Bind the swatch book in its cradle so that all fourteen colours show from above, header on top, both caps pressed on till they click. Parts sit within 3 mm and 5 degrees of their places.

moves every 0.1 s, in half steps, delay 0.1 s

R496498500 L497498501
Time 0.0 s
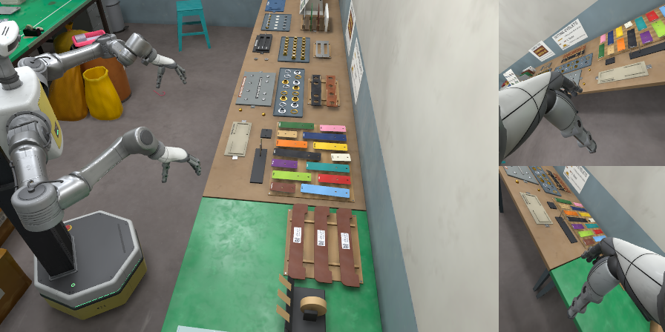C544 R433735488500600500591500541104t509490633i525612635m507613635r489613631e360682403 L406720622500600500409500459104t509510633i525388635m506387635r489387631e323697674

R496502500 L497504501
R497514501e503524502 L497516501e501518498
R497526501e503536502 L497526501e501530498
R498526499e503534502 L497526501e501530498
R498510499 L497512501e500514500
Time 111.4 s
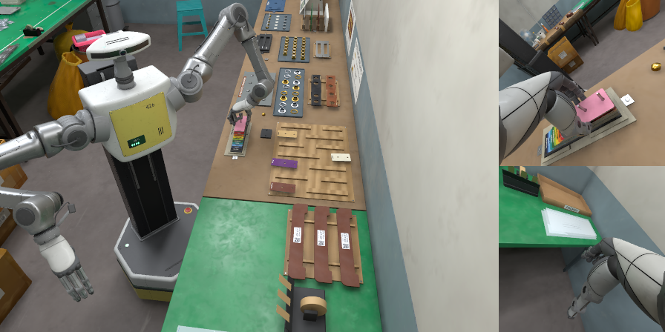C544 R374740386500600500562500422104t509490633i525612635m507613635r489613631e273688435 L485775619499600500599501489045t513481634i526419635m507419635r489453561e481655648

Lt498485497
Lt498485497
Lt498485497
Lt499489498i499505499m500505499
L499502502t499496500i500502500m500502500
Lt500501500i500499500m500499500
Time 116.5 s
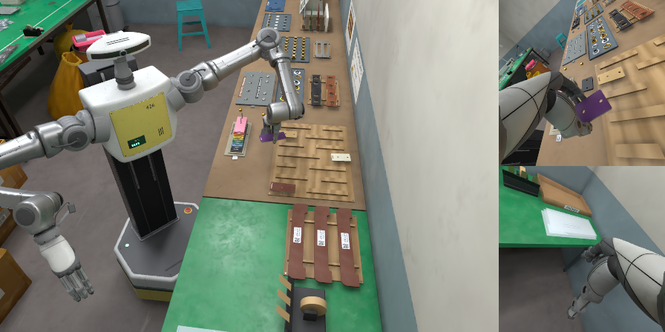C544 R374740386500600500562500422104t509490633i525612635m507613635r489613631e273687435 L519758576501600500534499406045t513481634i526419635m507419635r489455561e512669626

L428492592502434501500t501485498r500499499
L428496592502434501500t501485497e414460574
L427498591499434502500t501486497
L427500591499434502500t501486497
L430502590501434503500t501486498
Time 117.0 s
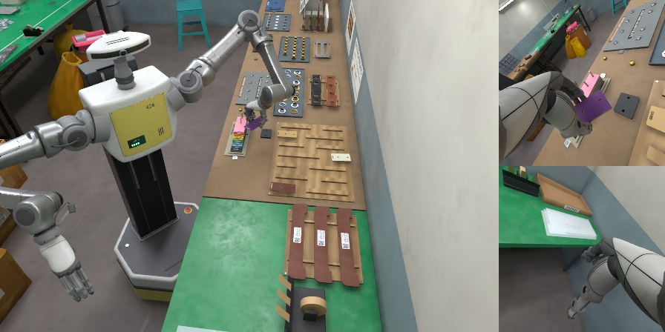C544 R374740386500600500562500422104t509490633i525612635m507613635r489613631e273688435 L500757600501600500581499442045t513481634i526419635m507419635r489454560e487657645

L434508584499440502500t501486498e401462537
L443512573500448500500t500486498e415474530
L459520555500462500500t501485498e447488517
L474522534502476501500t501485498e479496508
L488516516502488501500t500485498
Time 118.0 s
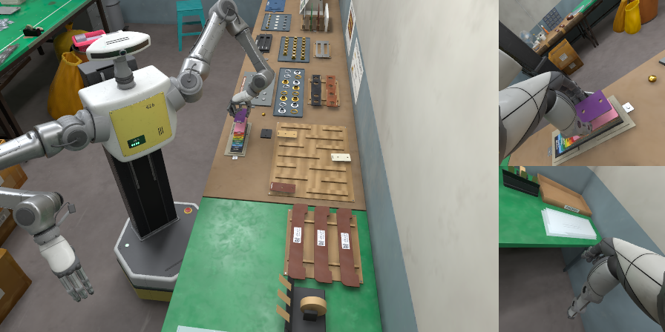C544 R374740386500600500562500422104t509490633i525612635m507613635r489613631e273688435 L485763620500600500599500488045t513481634i526419635m507419635r489454560e469651652

Lt500486497
Lt500486497
L499504502t500486498m500508498
L499512502t500486498
L499516502t500485498
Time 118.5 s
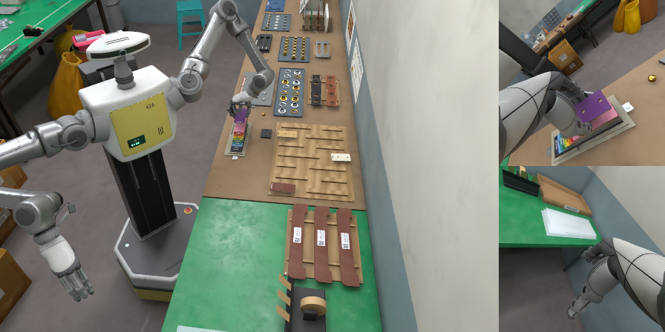C544 R374740386500600500562500422104t509490633i525612635m507613635r489613631e273688435 L485763620500600501599500488045t513481634i526420635m507419635r489454560e470651652

L500514500t500485498
L500514500t500485498
L499516502t500485497
L498522503t500485497
L499534502t500485497
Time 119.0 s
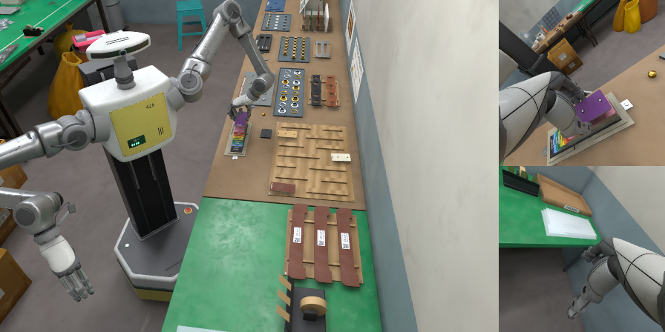C544 R374740386500600500562500422104t509490633i525612635m507613635r489613631e273688435 L485769620500600501599500488045t513481634i526420635m507419635r489454560e475653650

L499534502t500485498
L500522500t500485498
Lt500485498
L497500501t500486498
Lt500486497
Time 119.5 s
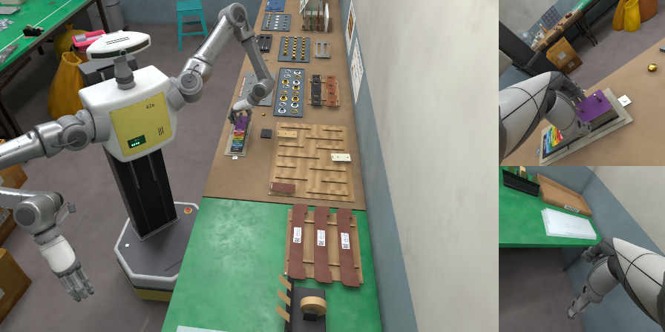C544 R374740386500600500562500422104t509490633i525612635m507613635r489613631e273688435 L485774620500600501599500488045t513481634i526420635m507419635r489454560e479655649

Lt500485497
Lt500485497
Lt500486498
L499500502t500489499i500505500m499506499
L499502502t500496500i500502500m500502500
Lt500500499i500499500m500499500
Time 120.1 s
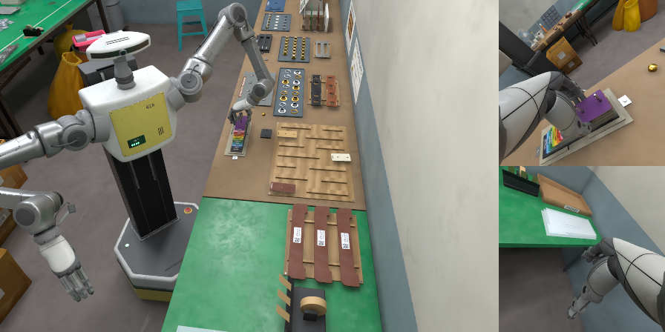C544 R374740386500600500562500422104t509490633i525612635m507613635r489613631e273688435 L485774620500600500599500488046t513481634i526420635m507419635r489454560e479655649

Lt500500499
L499498502t500501500i500499500m500499500
L499494502i500499500m500499500
L500486500t500503501i500497500m500497500
L503466492500502500500t499505500i500493500m500493500r500501503e475494510
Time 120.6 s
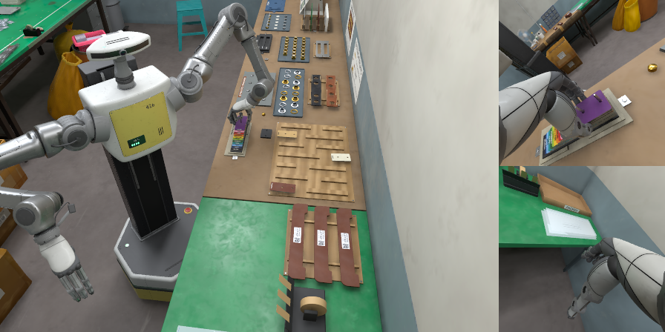C544 R374740386500600500562500422104t509490633i525612635m507613635r489613631e273688435 L485773620500600500599500488050t513483634i526417635m507417636r489454560e478655649

L508448479500510500500t499507500i500492500m500492500r500502506
L525450440500528500500t499504500r500502508
L542462402500544500500r500501506
L555478381500552500500r500501505
L558486376499556502500
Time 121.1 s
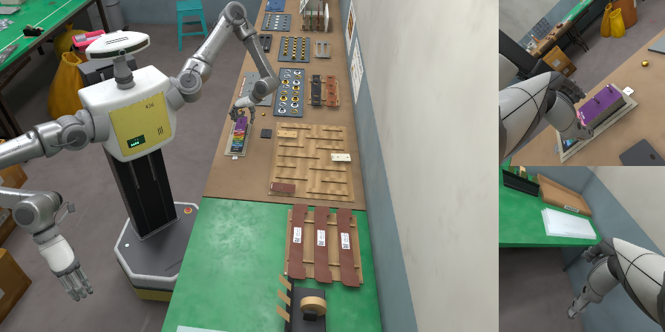C544 R374740386500600500562500422104t509490633i525612635m507613635r489613631e273688435 L492762605500600500594500465065t512490634i526409635m507409636r489456569e489658644

L556492377499556502500
L553496377498556499500
L554498376498556499500
L554500376499556497500e594550379
L553502377499556497500e579540373
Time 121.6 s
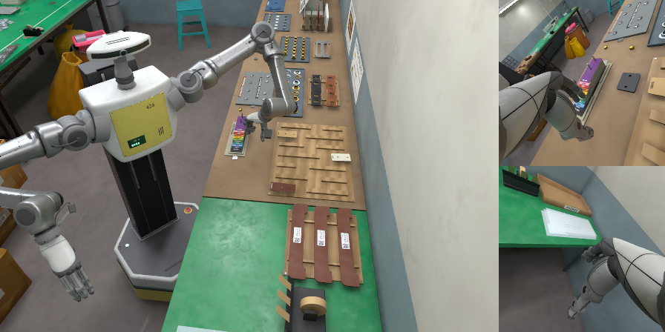C544 R374740386500600500562500422104t509490633i525612635m507613635r489613631e273688435 L506761574499600500567501426065t512490634i526409635m507409636r489457571e514671625

L555504378498556499500e564536370
L555508378498556499500e551532369
L555514378499556497500e539530369
L553520380499556497500e527528373
L552530386498554499500e516526383
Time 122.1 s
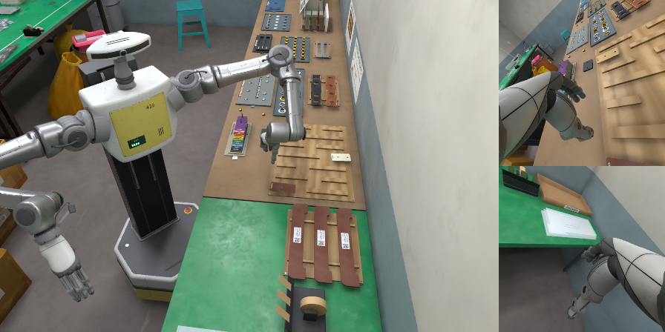C544 R374740386500600500562500422104t509490633i525612635m507613635r489613631e273687435 L522764537499600501516501401065t512490634i526409635m507409636r489457571e531682583

L544546403498546499500
L536560423498536496500
L522560457498522496500
L510550485
L504530500498502499500
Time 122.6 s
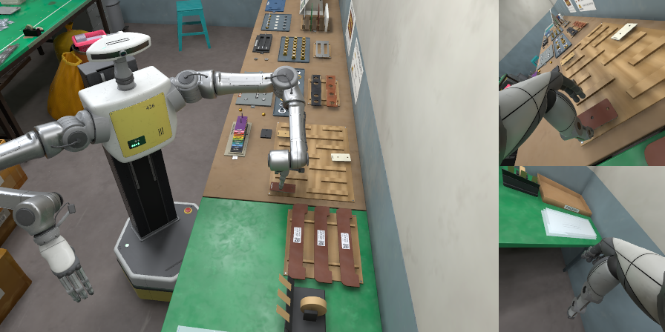C544 R374741385500600500562500422104t509490633i525612635m507613635r489613631e273687435 L532777516499600501484501401065t512490634i526409635m507409636r489457571e532690565

L502512504498502499500
L501504503
hold
hold
hold
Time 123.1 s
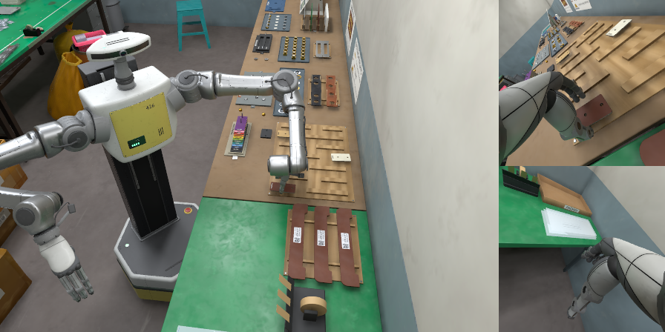C544 R374740386500600500562500422104t509490633i525612635m507613635r489613631e273687435 L532780516500600500483500402065t512490634i526409635m507409636r489457571e532691564

hold
hold
hold
L500498504
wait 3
L499516502t501497500i500503500m500504500
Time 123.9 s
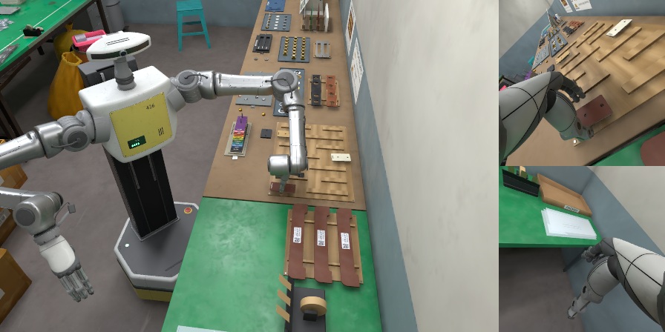C544 R374740386500600500562500422104t509490633i525612635m507613635r489613631e273687435 L532780517500600500483500402065t512490634i526409635m507409636r489457571e532691565

L499528502t501493500i500507500m500507500
L499520502t502491500i500510500m500510500
Lt502490500i500505500m500506500
Lt501497500i500505500m500506500
Li499502500m500502499
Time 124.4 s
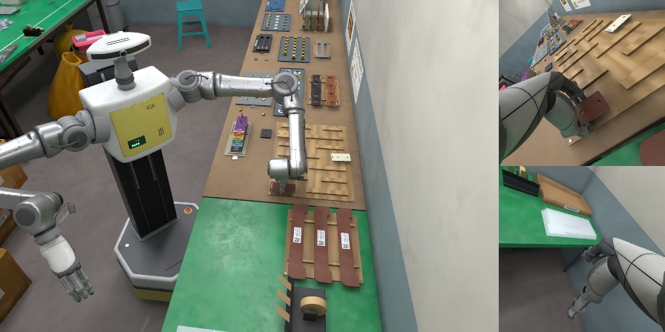C544 R374740386500600500562500422104t509490633i525612635m507613635r489613631e273687435 L532784517500600500483500402048t513481634i526418636m507418636r489457571e532693564

L501500503t500494499i499505499m500505498r500499498
Lt501486498i499506499m500506498r500500497
L499494502t501486498r500500497
L499484502t501485497i500507499m499508498r500500497
L498460503t501485498r500500497
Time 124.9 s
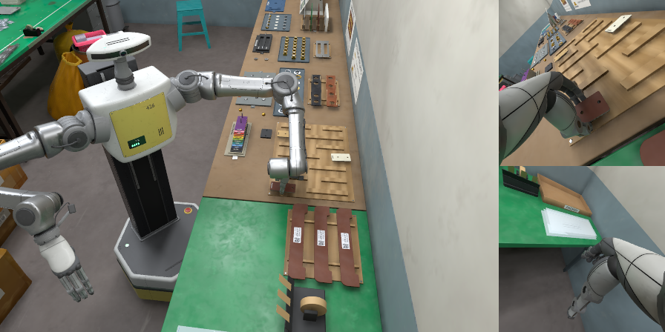C544 R374741386500600500562500422104t509490633i525612635m507613635r489613631e273687435 L532783517500600500483500401046t513481634i526419635m507419635r489456567e532692564

L494434513500496500500t501485498i499508499r500500497
L482416541500482500500t501485498r500499497
L469412573500468500500t501485498r500499497
L456428600500456500500t500485498r500499497
L449452616501450503500t500485498e484468608
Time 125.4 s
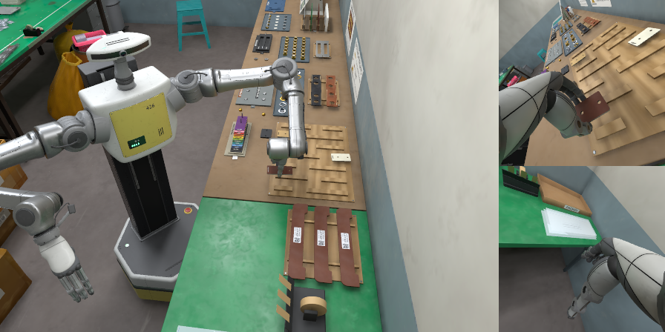C544 R374740386500600500563500422104t509490633i525612635m507613635r489613631e273687435 L526763530501600499504499400045t513481634i525420635m506420635r489455562e531681581

L446472624501446503500t500485498r500499498e475470616
L444482628502444501500t500485497i500507499m500507499r500498499e464470622
L443488629501442503500t500485497
L444490628501442503500t500485497
L443494629501442503500t500485498
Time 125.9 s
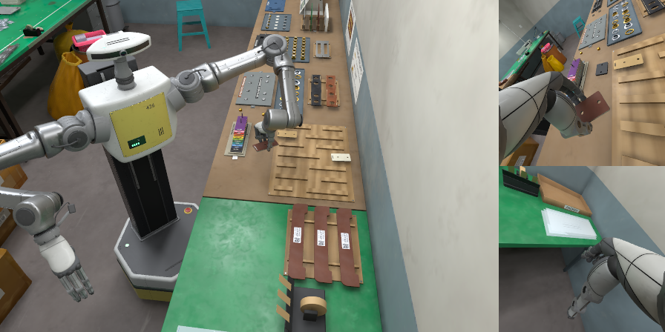C544 R374740386500600500563500422104t509490633i525612635m507613635r489613631e273687435 L513758560501600499548499412045t513481634i526420635m507419636r489453560e524674608

L441496628501444503500t500485498
L441498628501444503500t500485498
L442498627501442503500t500485498
L442502627502442501500t500485497e375454587
L443504625502444501500t500485497
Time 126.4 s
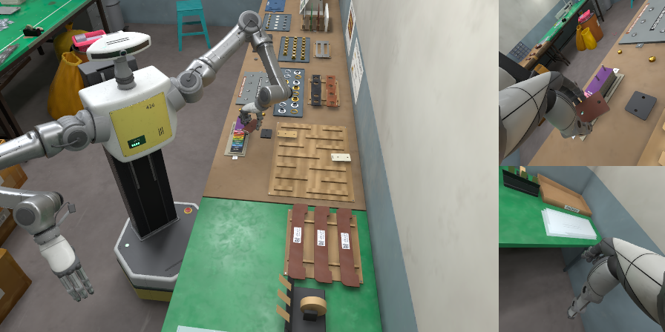C544 R374740386500600500562500422104t509490633i525612635m507613635r489613631e273687435 L496758597501600500588499453045t513481634i526420635m507420636r489453560e490659644

L449508616501450503500t500485497
L454512604502456501500t500485498
L467518571502468501500t499485498e439484519
L480522544500480500500t499485498
L491516522500490500500t499485498
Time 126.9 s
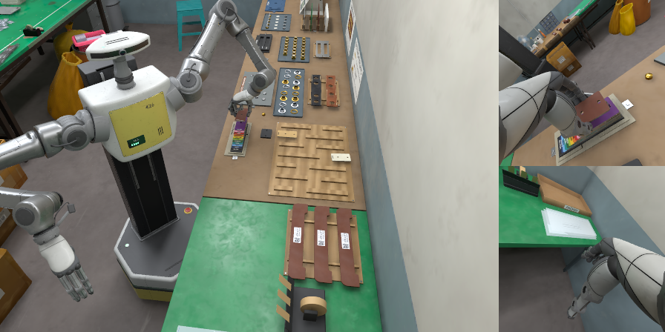C544 R374740386500600500562500422104t509490633i525612635m507613635r489613631e273688435 L486762620500600499599500487045t513481634i526420635m507420636r489453560e468653653

L496506510t499485497e506490494
Lt499485497e510490492
Lt499485497
Lt499485498
Lt499485498
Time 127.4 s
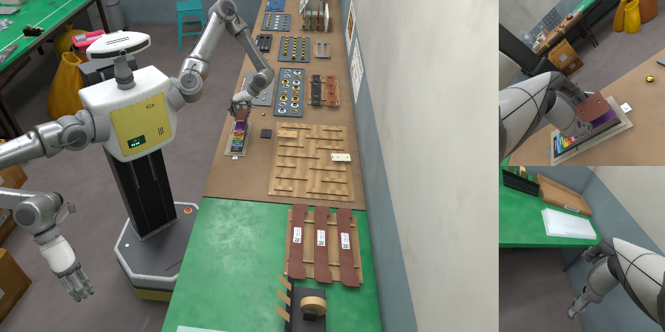C544 R374740386500600500562500422104t509490633i525612635m507613635r489613631e273688435 L485763621500600500599500488045t513481634i526420635m507420636r489453560e469651652

L498500503t499485498
L497508501t499485497
L496514500t499485497
L498514499t499485497
L499512502t499485498
L499514502t499485498
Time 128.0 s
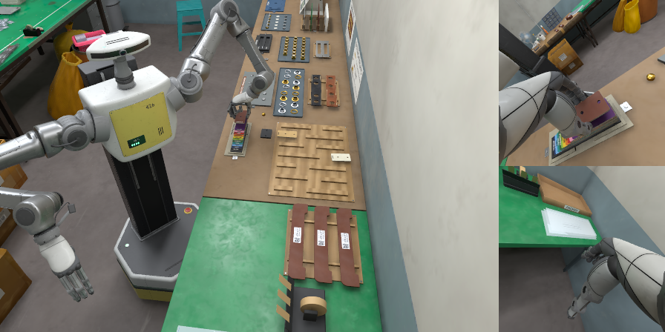C544 R374740386500600500562500422104t509490633i525612635m507613635r489613631e273688435 L485766621500600500599500488045t513481634i526420635m507420636r489453560e471652651

L499518502t499485498
L499526502t499485497
L499530502t499485497e537502483
L499522502t499485497e529498483
L497512501t499485498
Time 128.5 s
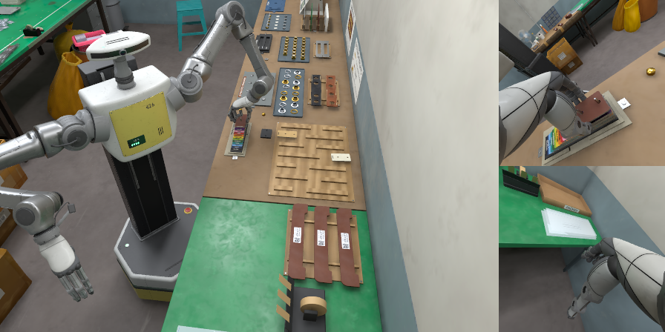C544 R374740386500600500562500422104t509490633i525612635m507613635r489613631e273688435 L485772621500600500599500488045t513481634i526420635m507420636r489453560e478653649

Lt499485498
Lt499485498
L499500502t499485497
Lt498485497
Lt498485497
Lt498485498
Lt498485498
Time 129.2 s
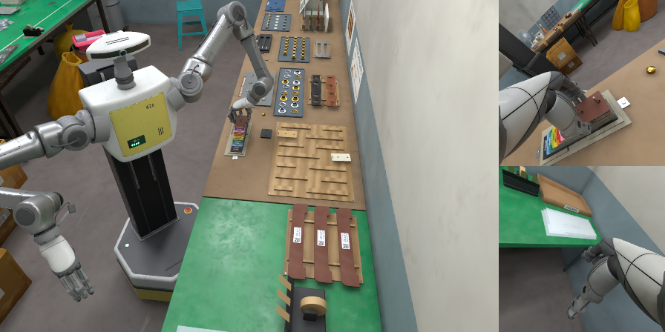C544 R374740386500600500562500422104t509490633i525612635m507613635r489613631e273688435 L485773621500600500599500488045t513481634i526420635m507420636r489453560e479653648

Lt498485498
L500502500t498485497
Lt498485497
Lt498485497
Lt498486498
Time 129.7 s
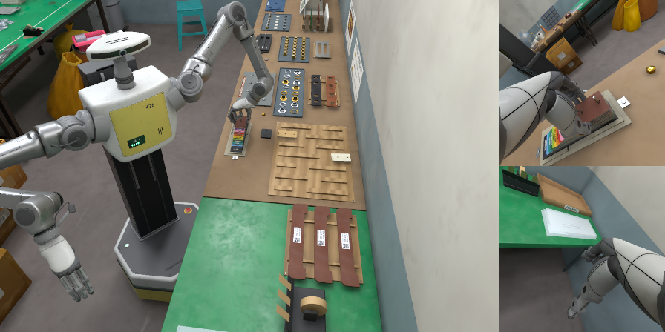C544 R374740386500600500562500422104t509490633i525612635m507613635r489613631e273688435 L485773621500600500599500488045t513481634i526420635m507420636r489453560e479654648

Lt499493499i499504499m500504499
Lt500499500i500500501m500501500
Lt500501500i500499500m500499500
Lm500499500
L497496501i500499500m500499500
L497492501t500501500i500499500m500499500
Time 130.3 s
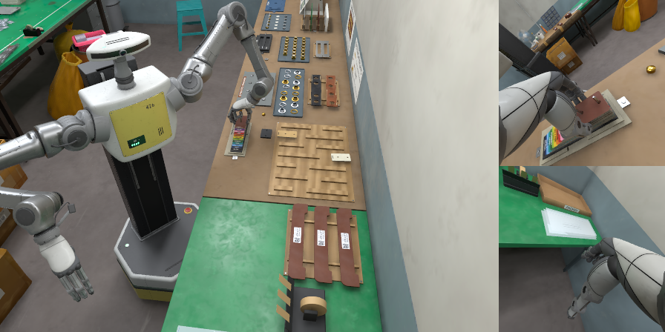C544 R374740386500600500562500422104t509490633i525612635m507613635r489613631e273688435 L485773621500600500599500488049t513483634i526418636m507418636r489453560e479653648

L502478501500502500500t499505500i500495500m500495500
L507456500500506500500t499508500i500492500m500492500r500502505
L524450496500520500500t499506500i500492500m500492500r500503507
L551458490500542500500r500503507
L572472486500556500500r500501505e538516488
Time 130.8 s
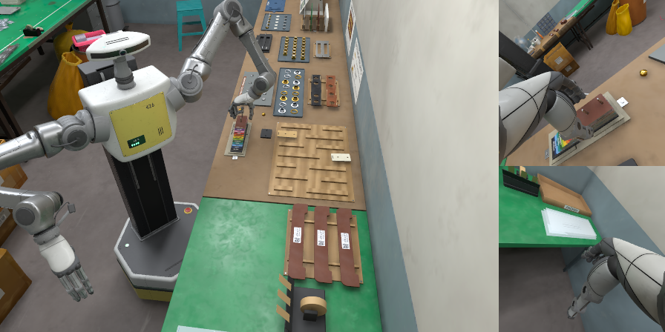C544 R374740386500600500562500422104t509490633i525612635m507613635r489613631e273688435 L491763620500600500596500472065t512490634i526409636m507409636r489456567e476651648

L581486484500562500500r500500504e550524484
L582494483501564498500e555524480
L581496484501562498500e553524479
L579498483501562498500
L579502483501564498500
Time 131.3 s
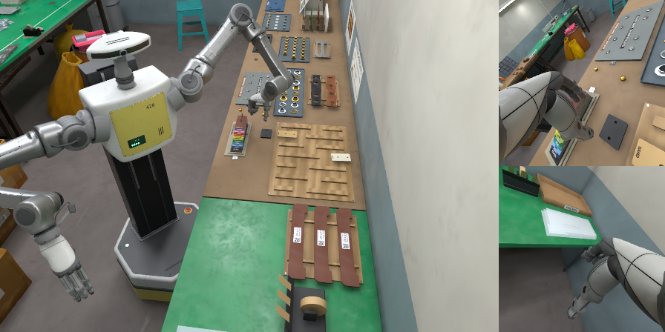C544 R374740386500600500562500422104t509490633i525612635m507613635r489613631e273688435 L512761615499600500566500425066t512491634i526408636m507408636r489456571e489656644

L579506483501564498500
L579510483501562498500
L581516484501562498500
L579524483501564498500
L572540486499558497500
